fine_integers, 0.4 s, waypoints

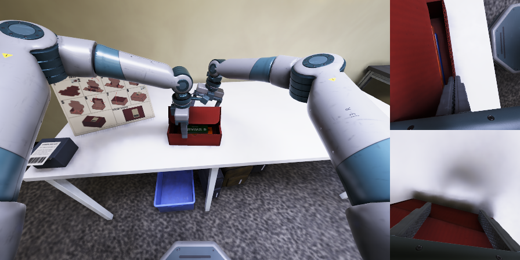R 754 -34 60, 0 26 -96, -1 -96 -26, 110. L 584 46 77, 1 0 -100, -100 1 -1, 2. Base. Head 0 44. Camera 138 0 540, 72 0 -70, 0 -100 0
75371,-3394,5984,-28739,191,-16,10992,58385,4625,7712,-22023,22326,-116,237,0,0,0,-8,7664

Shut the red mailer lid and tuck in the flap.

75984,-4725,10662,-28740,120,23,7648,58417,4655,7658,-22118,22265,-66,0,9,-16,1,-6,7665
